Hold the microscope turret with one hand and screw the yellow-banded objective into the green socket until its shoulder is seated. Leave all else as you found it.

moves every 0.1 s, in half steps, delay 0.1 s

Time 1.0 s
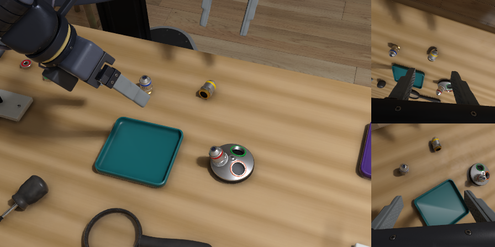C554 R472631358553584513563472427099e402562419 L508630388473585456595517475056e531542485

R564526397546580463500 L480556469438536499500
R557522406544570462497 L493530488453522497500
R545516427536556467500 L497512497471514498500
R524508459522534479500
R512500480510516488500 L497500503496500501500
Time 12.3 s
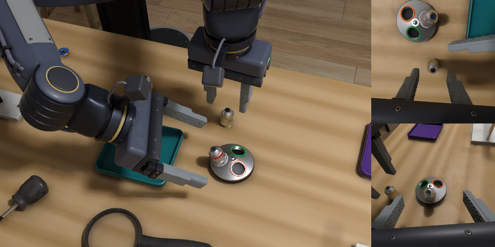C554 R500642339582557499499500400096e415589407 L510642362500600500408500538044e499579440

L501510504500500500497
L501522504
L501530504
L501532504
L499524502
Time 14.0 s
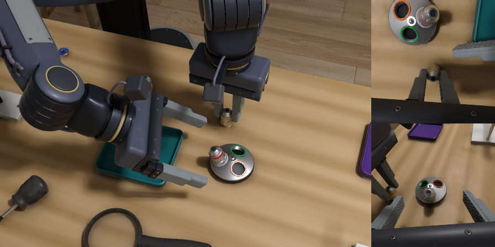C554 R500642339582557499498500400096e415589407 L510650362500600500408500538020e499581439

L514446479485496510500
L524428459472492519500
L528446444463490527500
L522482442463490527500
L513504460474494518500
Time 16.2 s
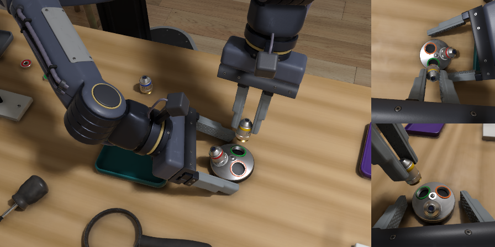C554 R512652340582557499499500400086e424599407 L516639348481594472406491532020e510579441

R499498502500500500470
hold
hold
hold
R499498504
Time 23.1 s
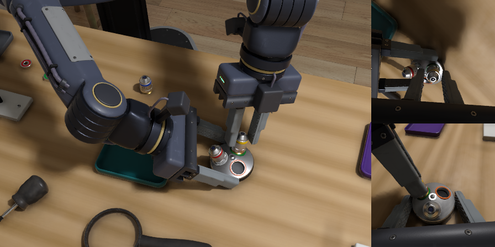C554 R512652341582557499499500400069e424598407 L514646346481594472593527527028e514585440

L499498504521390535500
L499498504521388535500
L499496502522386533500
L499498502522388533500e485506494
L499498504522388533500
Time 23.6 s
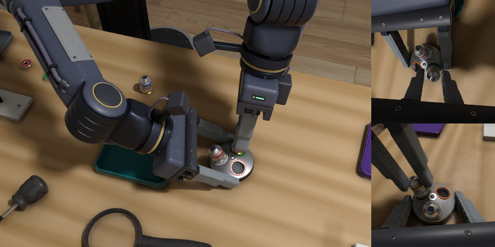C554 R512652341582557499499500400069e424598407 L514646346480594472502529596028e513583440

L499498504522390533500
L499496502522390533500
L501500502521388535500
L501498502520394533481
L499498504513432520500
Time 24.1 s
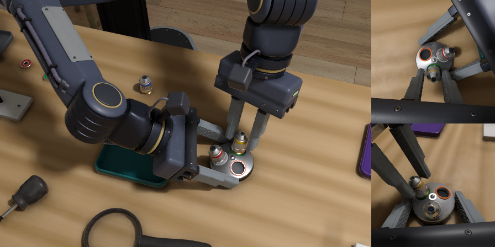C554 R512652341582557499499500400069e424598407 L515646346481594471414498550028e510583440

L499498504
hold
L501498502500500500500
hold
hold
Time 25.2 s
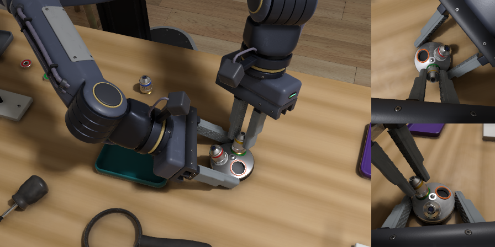C554 R512652341582557499499500400069e424598407 L514646346480594471428506569019e511583440

L499498502477610464500
L501498502476610466500
L501498502476610466500
L501498502476610466500
L501498502476612466500
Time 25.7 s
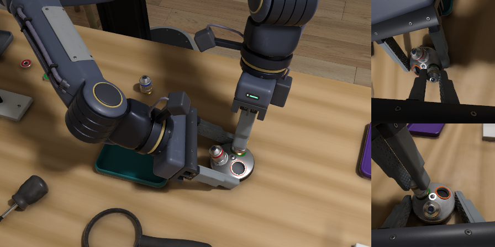C554 R512652341582557499498500400069e424598407 L514646346480594471537534586019e513583440

L501498502476610466500
L499498502476608466500
L499498502476608466500
L499496502475612464500
L501496502476610466500
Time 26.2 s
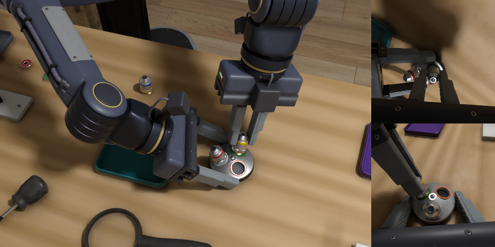C554 R512652341582557499498500400069e424598407 L514646346480594472596524512019e514584440

L499498502476612466500
L499498502476612466500
L499496502476612466500
L499496502476610466500
L499498504476610466500
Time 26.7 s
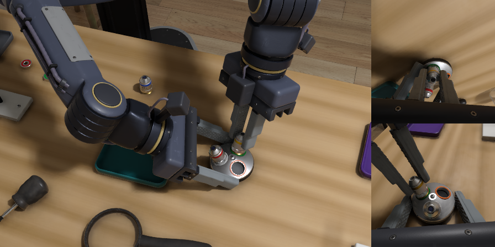C554 R512652341582557499498500400069e424598407 L514646346480594472549485414019e516585440

L499498504476610466500
L499498504476610466500
L499498502476612466500
L499496502478602469510
L499498504487564480508
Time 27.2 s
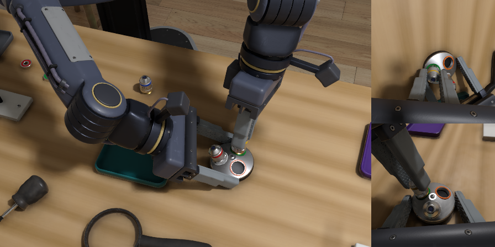C554 R512652341582557499499500400069e424598407 L514646346481594472447466423019e518585441

hold
hold
hold
L499498504500500500500
L499498504501492502500
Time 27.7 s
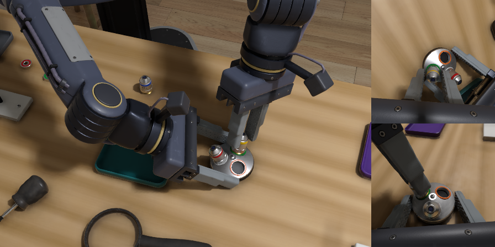C554 R512652341582557499499500400069e424598407 L515646346481594472425467443027e518585441

L499498504509454513500
L499498504518412526500
L499498502522394533500
L499500504522390533500
L499500504522388533500
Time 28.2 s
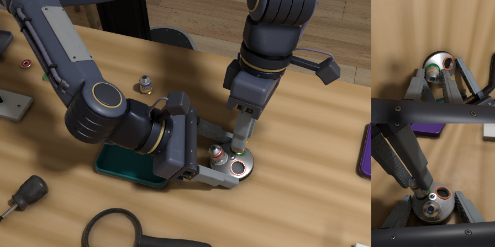C554 R512652341582557499499500400069e424598407 L515646346481594472471467410027e517585441

L499498504522388533500
L499498504522392533500
L499498504523392536500
L499498504523390536500
L499498504522390533500
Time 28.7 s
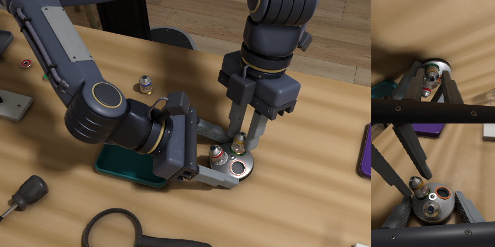C554 R512652341582557499499500400069e424598407 L515646346481594472563490423027e516584441

L497498503522390533500
L499498504522388533500
L499498504524390534500
L499498504522390533500
L499500504522388533500
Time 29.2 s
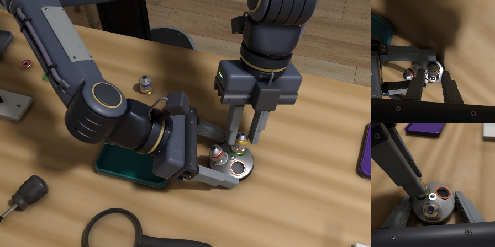C554 R512652341582557499499500400069e424598407 L514645346480594471593527526027e514583441

L499498504521390535500
L499498504521392535500
L501498502523388536500
L499498502524388534500
L499500504524388534500
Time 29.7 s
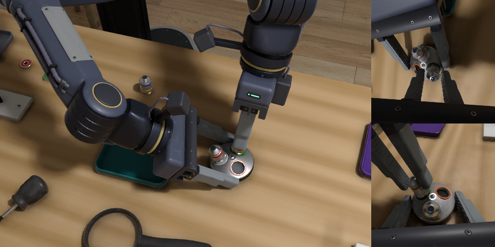C554 R512652341582557499499500400069e424598407 L514646346480594471513532594027e513582441

L499498504522390533500
L501498504522390533500
L499498504522388533500
L499498504520398531482e485506496
L499498502513436520500
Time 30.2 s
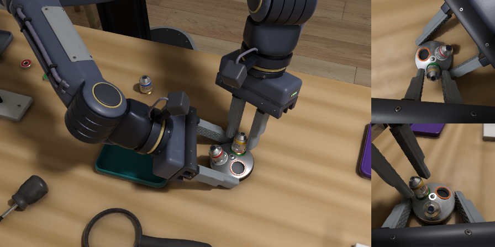C554 R512652341582557499499500400069e424598407 L515646346481594471425505566027e511582440

L499498502504478507500
L499498504500496500500
L501498504
hold
hold
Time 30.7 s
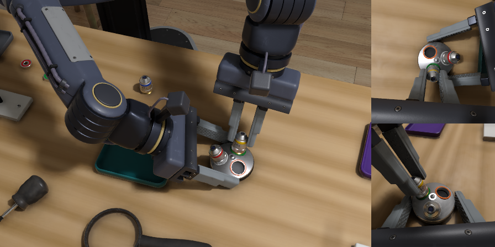C554 R512652341582557499499500400069e424598407 L514646346481594471406491532019e509582440

hold
L499498504490546485500
L499498504481592472500
L499498502478610467500
L501498502478612467500
L501498504478610467500
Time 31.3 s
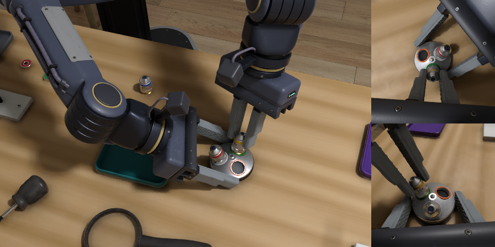C554 R512652341582557499499500400069e424598407 L514646346481594471428507569020e510582440

L501498504477612464500
L499498504477612464500
L499498504478610467500
L499498504479612465500
L501498504479612465500
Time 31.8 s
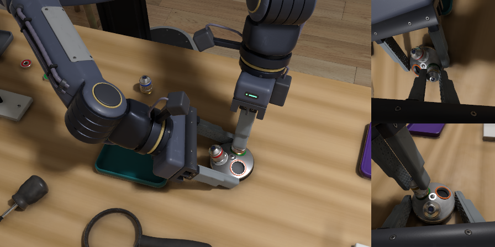C554 R512652341582557499499500400069e424598407 L514646346481594471537534586020e512582440

L501498504478612467500
L501498504478608467500
L501498504477612464500
L499498504479612465500
L499498504479612465500
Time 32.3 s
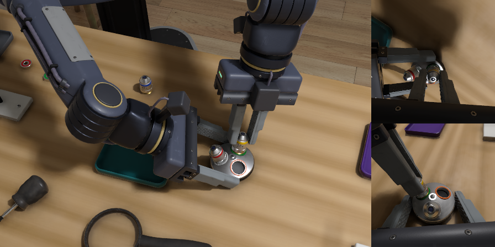C554 R512652341582557499499500400069e424598407 L514646346481594471598521502020e514583441

L499498504478608467500
L501498504478610467500
L501498504479612465500
L501498502477614464500
L499498504476610466500
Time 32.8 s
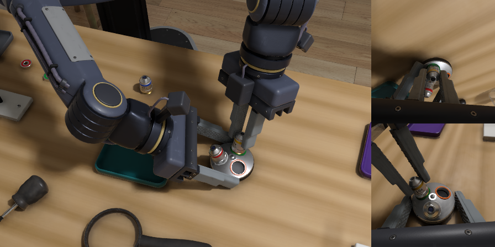C554 R512652341582557499499500400069e424598407 L514646346481594472550485415020e516584441

L499498504478610467500
L499498504478610467500
L501498502478610467500
L501498504480602469510
L501498504485566479508
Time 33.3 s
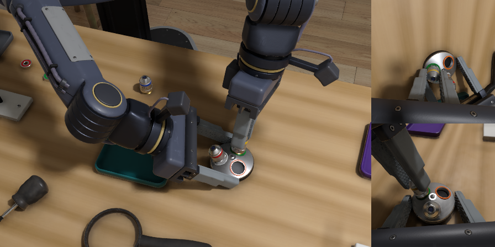C554 R512652341582557499499500400069e424598407 L514646346481594472448466422020e518584441

hold
hold
L498496501501492502500
L497496503509454513500
L497498503517414528500
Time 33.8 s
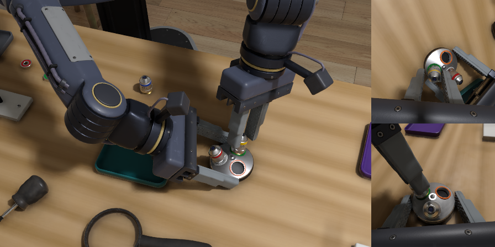C554 R512652341582557499499500400069e424598407 L515646346482594471426467441028e519584442

L499498504522392533500
L499500504522390533500
L497500503522390533500
L499498504522388533500
L499498504521388535500
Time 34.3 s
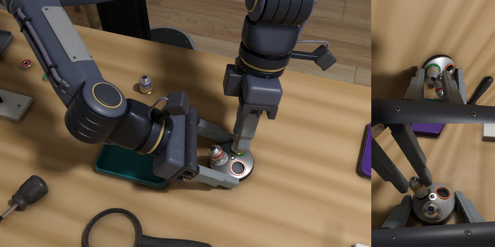C554 R512652341582557499499500400069e424598407 L514646346482594471502471404028e517583441

L499498504521390535500
L499498502522390533500
L499498502522388533500
L499500504521388535500
L501498504523388536500
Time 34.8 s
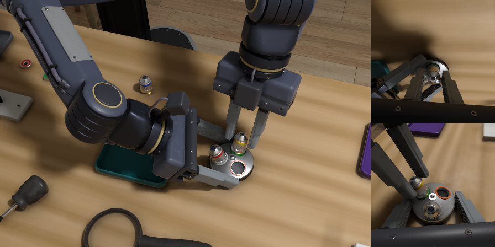C554 R512652341582557499499500400069e424598407 L514646346482594472589503454028e515583441

L499498504523390536500
L499498504522390533500
L499498504522390533500
L499498504522388533500
L499498504522390533500
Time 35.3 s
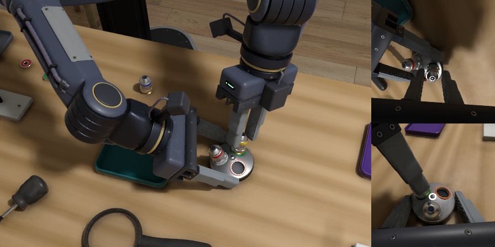C554 R512652341582557499499500400069e424598407 L515646346481594472577532555028e513583440

L499498502521388535500
L499500502522388533500
L499500504522388533500
L499498504522388533500
L501496504521388535500
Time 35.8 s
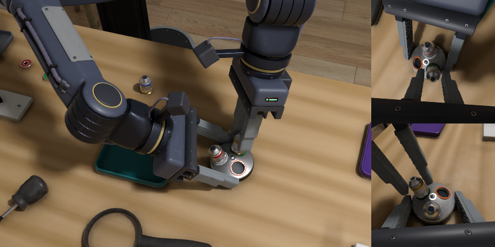C554 R512652341582557499499500400069e424598407 L514646346481594471470522593028e511582440

L499498504521388535500
L499498502520398531481
L499498502514436518500
L499498504504476507500
hold
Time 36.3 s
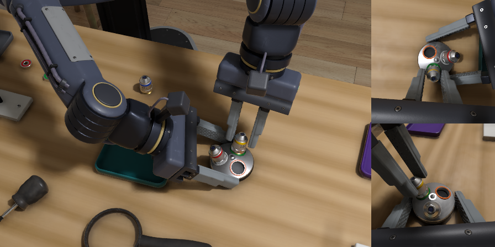C554 R512652341582557499499500400069e424598407 L514646346481594472407492536025e510583440

hold
hold
hold
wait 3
L499496504490546485500
L499496504481592472500e499506498
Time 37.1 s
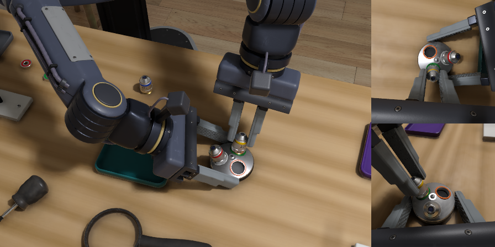C554 R512652341582557499499500400069e424598407 L514646346481594471406491532020e510582440

L499496504476612466500
L499498502478610467500
L499496502478610467500
L499498504478610467500
L499496504476612466500
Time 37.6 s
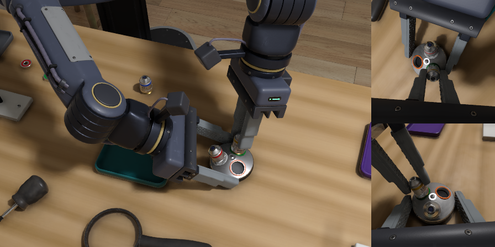C554 R512652341582557499499500400069e424598407 L514646346481594471485526595020e511582440

L499496504478610467500
L499498504478610467500
L499498504476612466500
L499498504478612467500
L499496504478610467500
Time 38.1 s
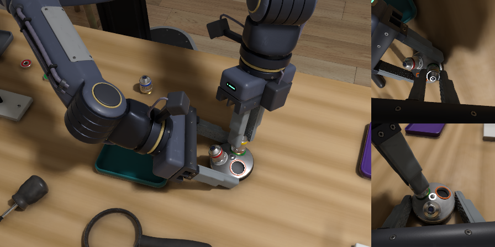C554 R512652341582557499499500400069e424598407 L514646346481594471580532551020e513582441

L498498506478612467500
L498496506476612466500
L499498504476612466500
L499496504478610467500
L501498504478612467500
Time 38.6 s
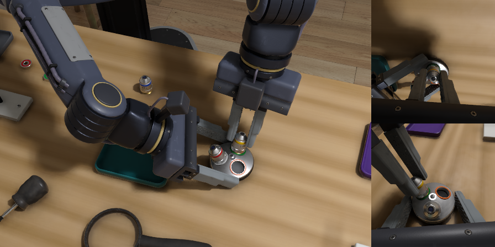C554 R512652341582557499499500400069e424598407 L514646346481594472587503451020e515583441

L501498504478612467500
L501498504476612466500
L499496504476610466500
L499496504477612464500
L499496504479610465500
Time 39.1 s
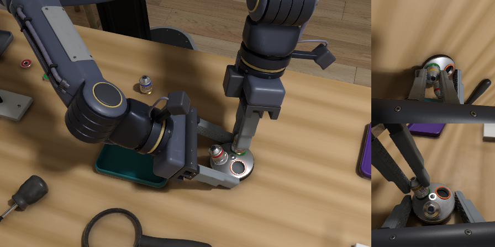C554 R512652341582557499499500400069e424598407 L514646346481594472498471404020e517584441

L501498504478610467500
L501498504480602469510
L501496504485566479508
hold
hold
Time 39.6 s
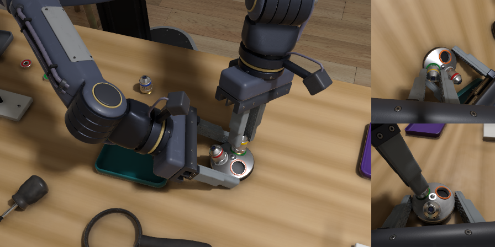C554 R512652341582557499499500400069e424598407 L514646346482594471425468443020e518584441

L499496504500500500500
hold
L499500502501492502500
L499500502510454515500
L499500504517412528500
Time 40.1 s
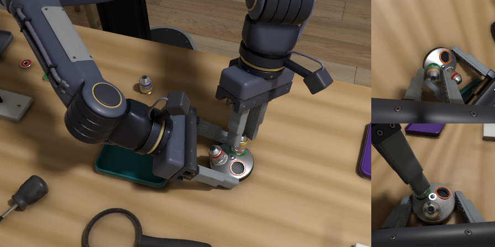C554 R512652341582557499499500400069e424598407 L514645346482594471426468441028e518584441

L497498503522392533500
L499496504522388533500
L499500504522390533500
L499498504522388533500
L499498504522392533500
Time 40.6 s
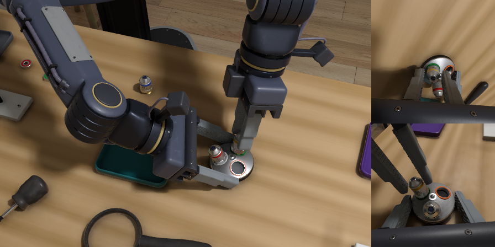C554 R512652341582557499499500400069e424598407 L514646346481594472525477406028e517583441

L499498504522390533500
L499500504524390534500
L499498504523388536500
L499498504521388535500
L499498502522388533500
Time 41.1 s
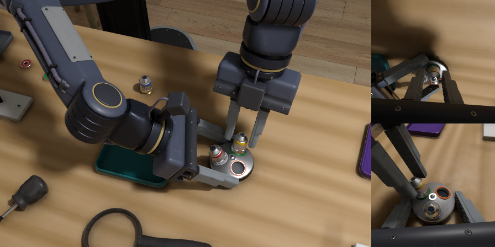C554 R512652341582557499499500400069e424598407 L514646346480594472596512474028e515583441

L499498504522390533500
L499498504522388533500
L499498504522390533500
L499500502521388535500
L499498502521388535500
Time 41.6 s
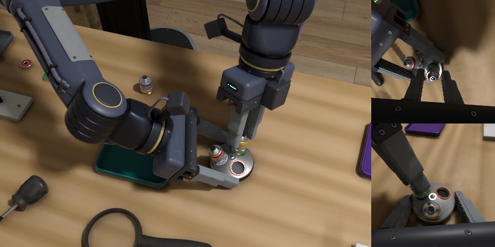C554 R512652341582557499499500400069e424598407 L514646346481594471570533563028e513582441

L499498504521388535500
L499498504522390533500
L501498502522388533500
L499498502522388533500
L499498504521390535500
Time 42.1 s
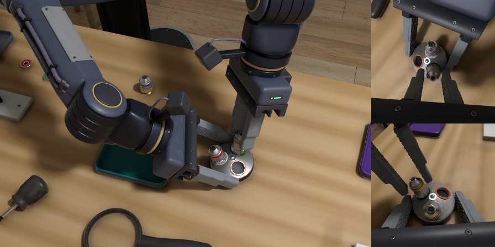C554 R512652341582557499499500400069e424598407 L514646346481594471459520589028e511582441

L499498504521390535500
L499498502520396531481
L499498502514436518500
L499498504504476507500
hold
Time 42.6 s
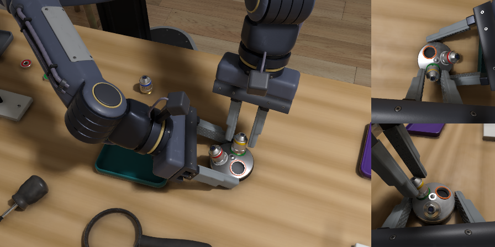C554 R512652341582557499499500400069e424598407 L514645346482594471406491532021e509582440

hold
hold
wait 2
L499498504492546485500
L499498504481592472500
L499500504478612467500
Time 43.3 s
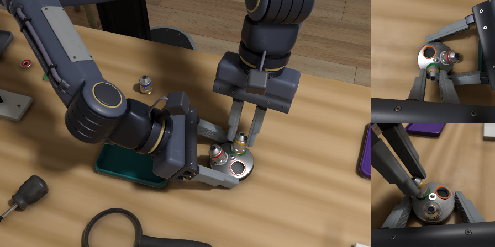C554 R512652341582557499499500400069e424598407 L514645346482594471410496543020e510582440

L501498504479612465500
L501498504479610465500
L501498504479610465500
L499498502479612465500e501512498
L499498502478610467500
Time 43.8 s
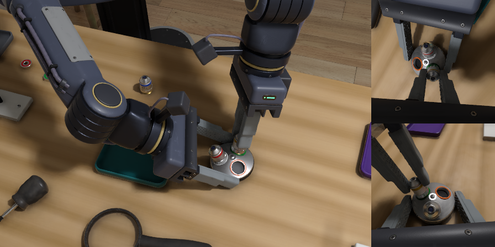C554 R512652341582557499499500400069e424598407 L514645346482594471484526595020e512581441

L499498504479610465500
L499498504477612464500
L499498504478610467500
L501498504479612465500
L501498504479610465500
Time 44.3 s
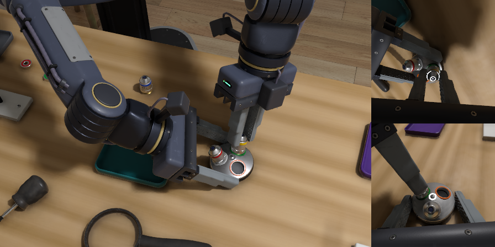C554 R512652341582557499499500400069e424598407 L514646346481594471586530542020e513582441

L499498502479610465500
L499498502479614465500
L499498504479612465500
L499498504477612464500
L499498504476610466500
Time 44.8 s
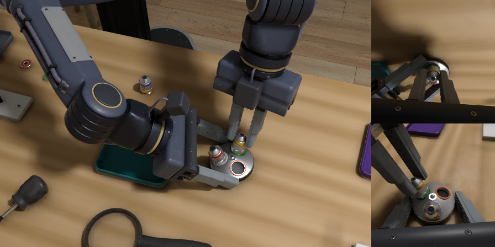C554 R512652341582557499499500400069e424598407 L514646346481594471582499442020e515583441

L499498502477612464500
L499498502479612465500
L499498502479612465500
L499498504476612466500
L499498504476610466500
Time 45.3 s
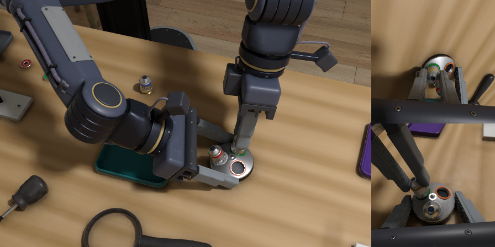C554 R512652341582557499499500400069e424598407 L514646346482594472487469406020e517584441

L499498504478604467510
L499498504487564480508
L499498504495524495500
hold
hold
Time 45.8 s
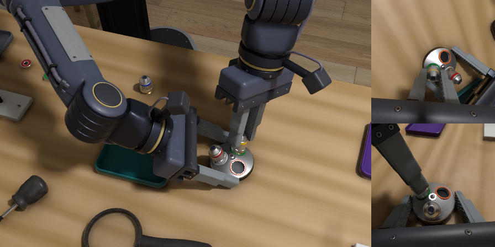C554 R512652341582557499499500400069e424598407 L514646346482594471424468443020e519584442

hold
L499498502501492502500
L499498502509454513500
L499498504518412526500
L499498504520394533500
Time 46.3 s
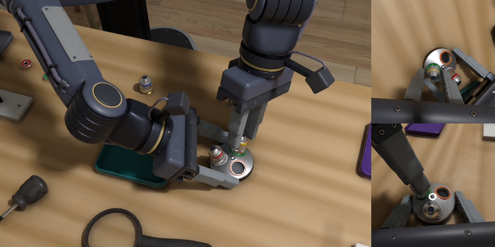C554 R512652341582557499499500400069e424598407 L514646346481594471435466432028e519584441

L499498504521390535500
L499498504521388535500
L499498502522390533500
L499498502522388533500
L499500504521388535500
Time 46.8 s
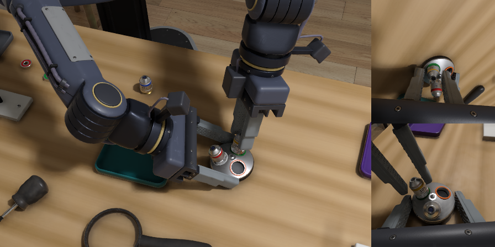C554 R512652341582557499499500400069e424598407 L514646346481594471523476406028e517583441

L499500504521388535500
L499498504523388536500
L499498504522390533500
L499498502522388533500
L499498502521390535500
